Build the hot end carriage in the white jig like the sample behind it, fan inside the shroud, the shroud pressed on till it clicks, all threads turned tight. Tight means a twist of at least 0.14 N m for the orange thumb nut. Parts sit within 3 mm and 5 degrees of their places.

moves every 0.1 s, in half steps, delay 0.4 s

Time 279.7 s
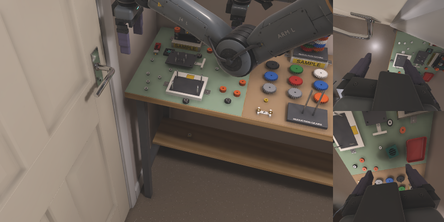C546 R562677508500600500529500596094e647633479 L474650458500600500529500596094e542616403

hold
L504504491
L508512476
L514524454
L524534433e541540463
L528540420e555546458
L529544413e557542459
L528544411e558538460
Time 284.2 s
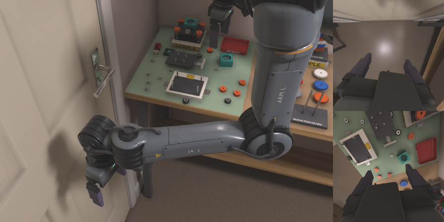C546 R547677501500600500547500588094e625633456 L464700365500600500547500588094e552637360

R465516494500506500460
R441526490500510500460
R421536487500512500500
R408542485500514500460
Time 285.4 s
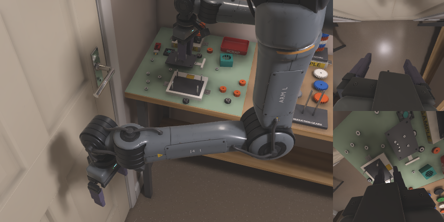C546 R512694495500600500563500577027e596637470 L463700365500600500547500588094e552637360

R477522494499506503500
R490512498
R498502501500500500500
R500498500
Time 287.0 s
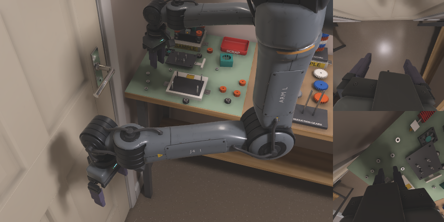C546 R490703502500600500571500571027e575633475 L463700365500600500547500588094e552637360

hold
R497492508
R495486516
R494496519
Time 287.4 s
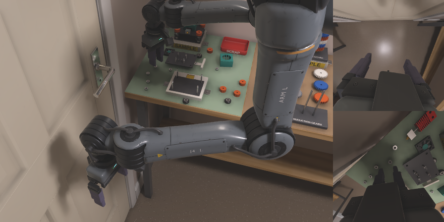C546 R490704504500600500571500571027e574632475 L463700365500600500547500588094e552637360

R498512513
R500512504
hold
hold
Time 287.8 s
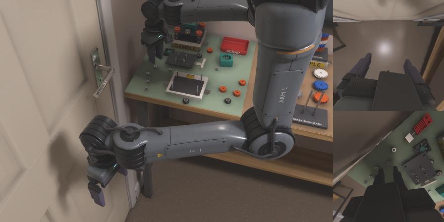C546 R489703507500600500571500571027e573632476 L463700365500600500547500588094e552637360

R500512500
R502524499
R502532499
R500532500
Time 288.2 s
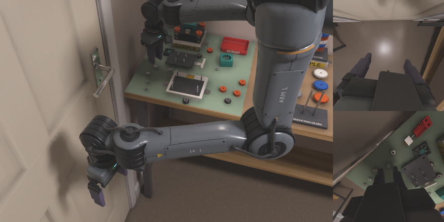C546 R489704507500600500571500571027e572632477 L463700365500600500547500588094e552637360

R500524500
R500516500
hold
hold
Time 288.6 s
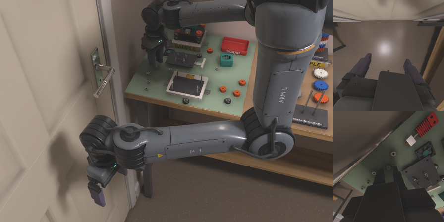C546 R489711507500600500571500571027e571631477 L463700365500600500547500588094e552637360

R500500500500502500473
hold
R500500500500500500500
hold
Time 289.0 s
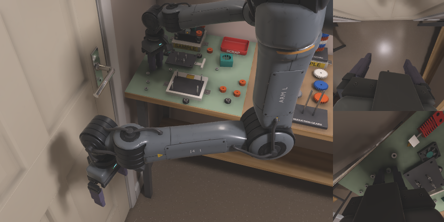C546 R489713507500600500571500571027e570631477 L463700365500600500547500588094e552637360

hold
hold
hold
hold
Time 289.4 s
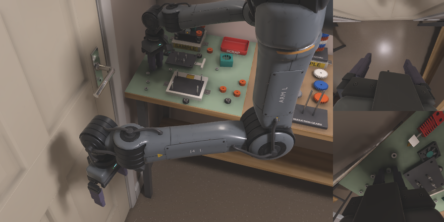C546 R489713507500600500571500570019e570631477 L463700365500600500547500588094e552637360

R502498499
R503486496
R504472491
R515462469500506500500
R525460444500512500500
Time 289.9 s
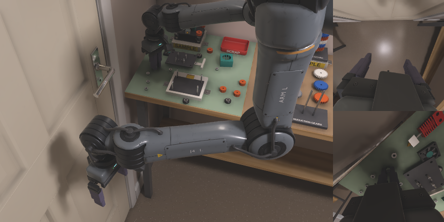C546 R489713507500600500571500570011e570631477 L463700365500600500547500588094e552637360

R535466425500514500500
R539470419499514498500
R540472418499512498500
R538476421500512500500
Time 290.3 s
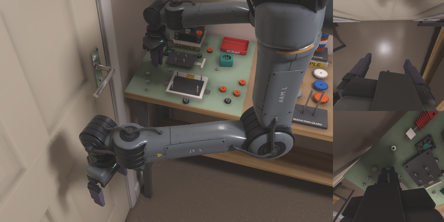C546 R492705500500600500574500567011e577634473 L463700365500600500547500588094e552637360

R532482431500512500500
R527488443499510498500
R518496461499506498500
R509502479500504500500
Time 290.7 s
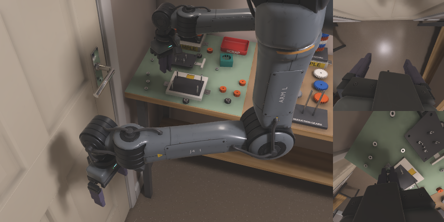C546 R501699483500600500580500559011e590636469 L463700365500600500547500588094e552637360

R504504491
R501502497498502501500
hold
R500500500500500500500
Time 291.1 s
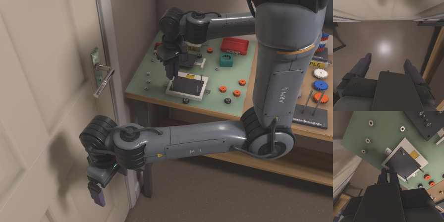C546 R505697474500600500584500555011e594637469 L463700365500600500547500588094e552637360

hold
hold
R501506502
R501512502
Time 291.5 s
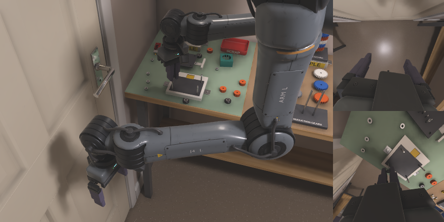C546 R505698473500600500584500554011e594637468 L463700365500600500547500588094e552637360

R500514500
R499516498
R499526498
R500536500
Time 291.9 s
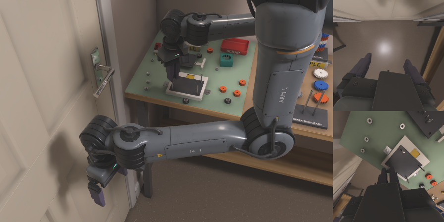C546 R505699473500600500584500554011e594637468 L463700365500600500547500588094e552637360

R500538500
R501534502
R500524500
R500512500
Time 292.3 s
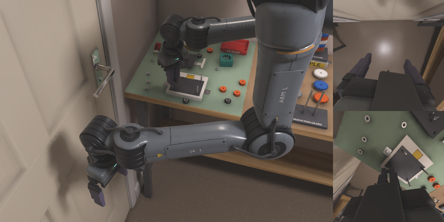C546 R505705473500600500584500554011e593637466 L463700365500600500547500588094e552637360

hold
hold
R500500500
hold
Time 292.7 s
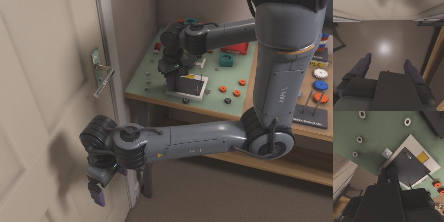C546 R505710473500600500584500554011e593637465 L463700365500600500547500588094e552637360

hold
hold
R500500500500500500516
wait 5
R500494500
R500482500
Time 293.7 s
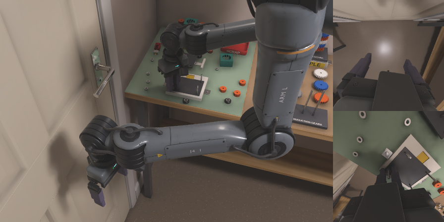C546 R505710473500600500584500554025e593637465 L463700365500600500547500588094e552637360

R499466503
R497442504
R482432509
R452452525
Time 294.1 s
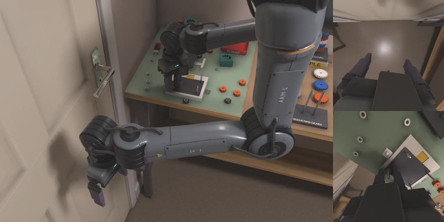C546 R505708473500600500584500554027e593637465 L463700365500600500547500588094e552637360

R428480535
R419504540
R427522538
R443532530
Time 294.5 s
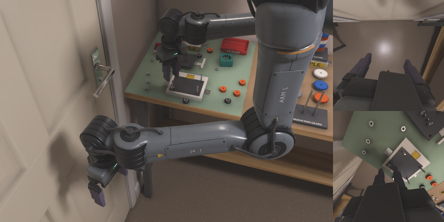C546 R500696476500600500584500554027e590636469 L463700365500600500547500588094e552637360

R463534520
R481530510
R494522505
hold
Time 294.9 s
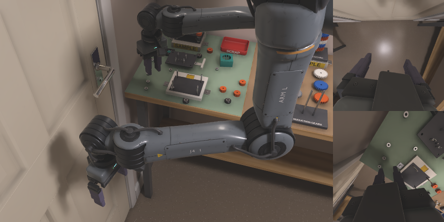C546 R485700484500600500584500554027e572632469 L463700365500600500547500588094e552637360

hold
R500500500
hold
R500504500
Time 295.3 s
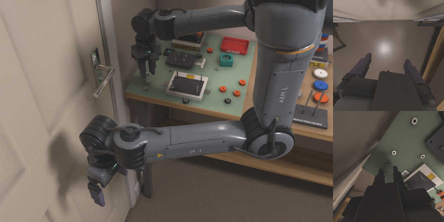C546 R482704485500600500584500554027e569631469 L463700365500600500547500588094e552637360

R500516500
R500526500
R499532498
R499530498
R499522498
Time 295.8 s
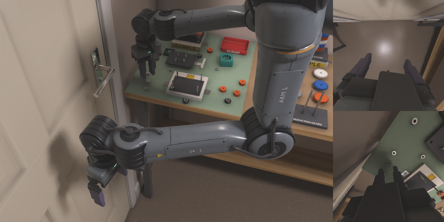C546 R482705486500600500584500554027e568631469 L463700365500600500547500588094e552637360

R500514500
hold
hold
R500498500500500500473
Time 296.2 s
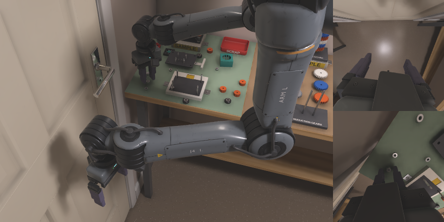C546 R482712485500600500584500554027e566630468 L463700365500600500547500588094e552637360

hold
hold
hold
hold
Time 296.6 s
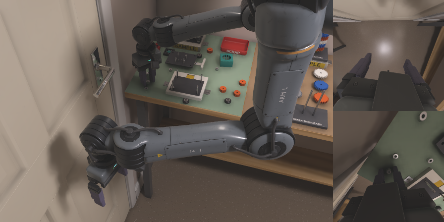C546 R482713485500600500584500554027e566630468 L463700365500600500547500588094e552637360

hold
hold
R503488501
R505472502
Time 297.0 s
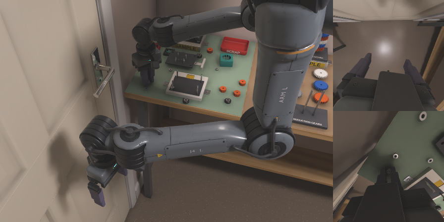C546 R482713485500600500584500554011e566630468 L463700365500600500547500588094e552637360

R527458504
R552448504
R574452508
R587462511
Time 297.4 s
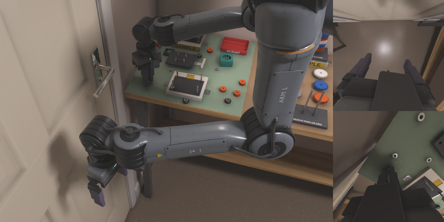C546 R483710486500600500584500554011e568630469 L463700365500600500547500588094e552637360

R583474511
R572482508
R550492505
R531502504
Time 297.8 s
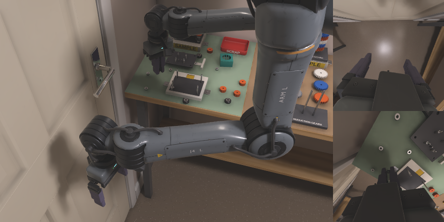C546 R497699487500600500584500554011e585636470 L463700365500600500547500588094e552637360

R515504503
hold
hold
hold
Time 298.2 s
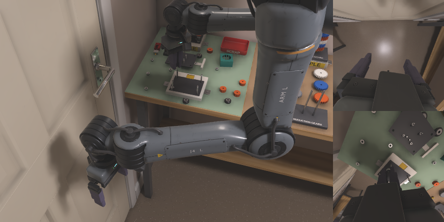C546 R509697488500600500584500554011e595637470 L463700365500600500547500588094e552637360

R498506501
R499512503
R499514503
R500516500
R500526500
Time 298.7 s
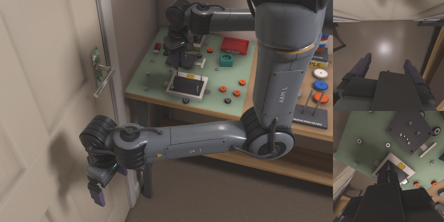C546 R510698489500600500584500554011e597637469 L463700365500600500547500588094e552637360

R500534500
R500538500
R500536500
R500524500
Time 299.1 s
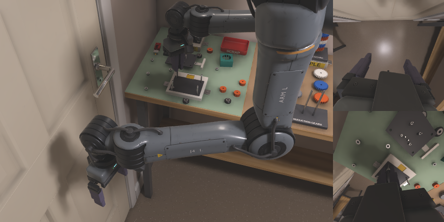C546 R510701489500600500584500554011e596637468 L463700365500600500547500588094e552637360

R500512500
hold
hold
R500500500 L500498500
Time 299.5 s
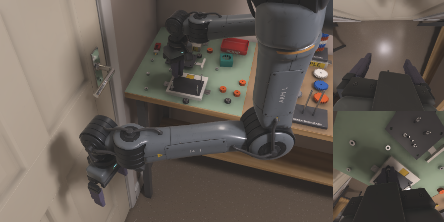C546 R510709489500600500584500554011e595637466 L463700365500600500547500588094e552637360

hold
hold
hold
R500500500500500500516
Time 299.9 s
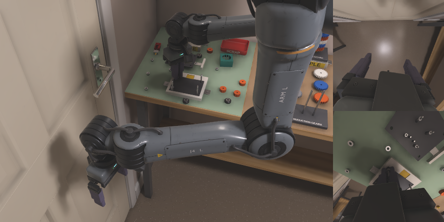C546 R510710489500600500584500554011e595637466 L463700365500600500547500588094e552637360

hold
hold
hold
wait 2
R500494500
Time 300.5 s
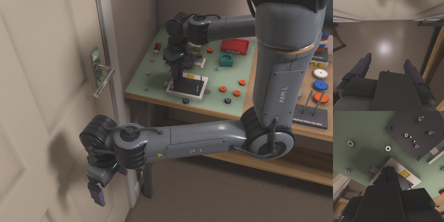C546 R510710489500600500584500554021e595637466 L463700365500600500547500588094e552637360

R500480500
R503462501
R505436502
R514426506500504500500
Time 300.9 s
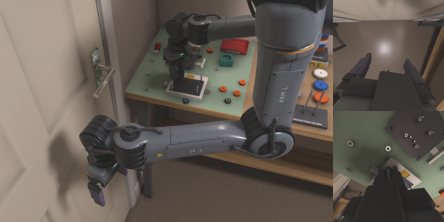C546 R510709489500600500584500554027e595637466 L463700365500600500547500588094e552637360

R532446513500514500500
R551476520500524500500
R567504524500532500500
R573520527499534498500
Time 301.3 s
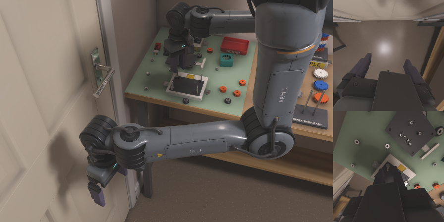C546 R511697489500600500585500553027e599637470 L463700365500600500547500588094e552637360

R575526531499536498500
R575528531500536500500
R576528528502534499500
R570526526502532499500
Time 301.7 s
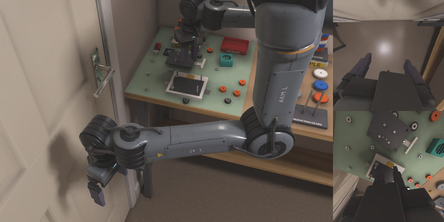C546 R525696495500600500594500533027e610637468 L463700365500600500547500588094e552637360

R560522525500528500500
R548518518500522500500
R532512513502514499500
R518508509502508499500
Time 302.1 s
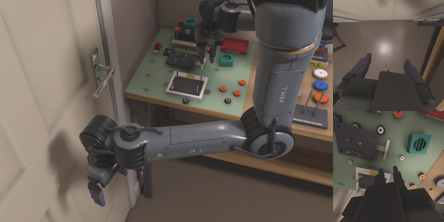C546 R541701501500600500600500507027e618635459 L463700365500600500547500588094e552637360

hold
hold
hold
R500520500
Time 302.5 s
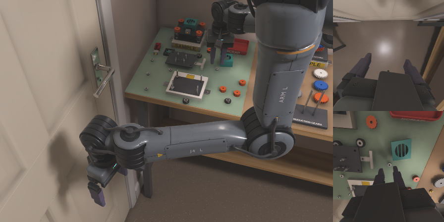C546 R549704504500600500600500495027e620634453 L463700365500600500547500588094e552637360

R500540500
R499540498
R500528500
R500516500
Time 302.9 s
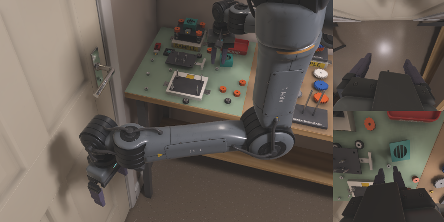C546 R549706504500600500600500495027e619634453 L463700365500600500547500588094e552637360

hold
hold
R502500499500500500473
hold
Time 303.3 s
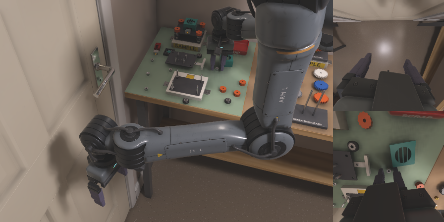C546 R549713504500600500600500495027e615634450 L463700365500600500547500588094e552637360

R500500500
hold
hold
hold
hold
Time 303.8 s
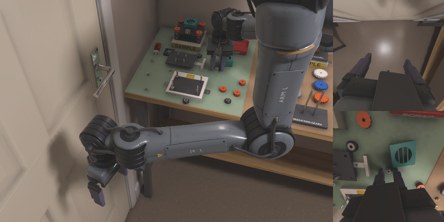C546 R549713504500600500600500495027e615634450 L463700365500600500547500588094e552637360

hold
R500496500
R498482496
R495468494
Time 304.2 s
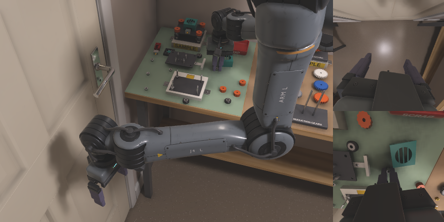C546 R549713504500600500600500495011e615634450 L463700365500600500547500588094e552637360

R487458484500490500500
R475456470498478501500
R466462457498468501500
R458470445500464500500
R451474437500466500500
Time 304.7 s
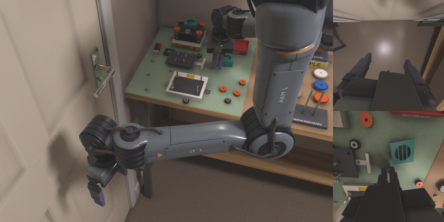C546 R548708503500600501600500496011e619634453 L463700365500600500547500588094e552637360

R451476437500466500500
R460484449497470499500
R473494467497476499500
R484500479498482501500
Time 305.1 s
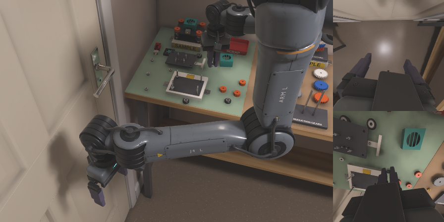C546 R540700493500600501598500520011e622634463 L463700365500600500547500588094e552637360

R493504490500490500500
R498504496500496500500
hold
hold
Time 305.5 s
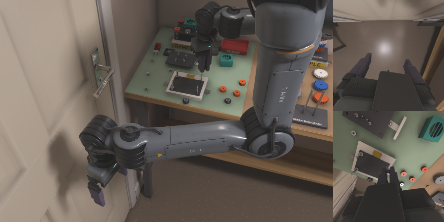C546 R532697483500600500592500540011e619635467 L463700365500600500547500588094e552637360

hold
R501504502
R501510502
R500514500
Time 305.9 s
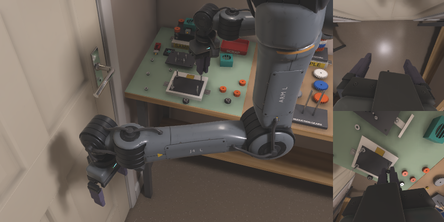C546 R532698482500600500590500543011e619635467 L463700365500600500547500588094e552637360

R500516500
R500524500
R500534500
R500538500
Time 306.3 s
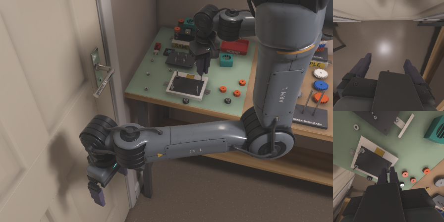C546 R532700482500600500590500543011e619635466 L463700365500600500547500588094e552637360

R500536500
R500524500
R500512500
hold
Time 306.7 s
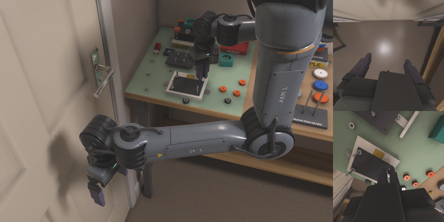C546 R532707482500600500590500543011e617636462 L463700365500600500547500588094e552637360

hold
R500500500
hold
hold
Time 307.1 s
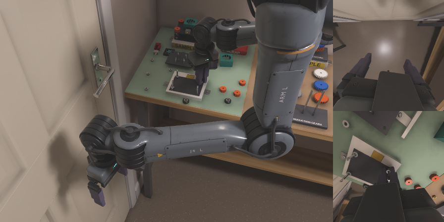C546 R532710482500600500590500543011e616636461 L463700365500600500547500588094e552637360

hold
R500500500500500500516
hold
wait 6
Re506498508
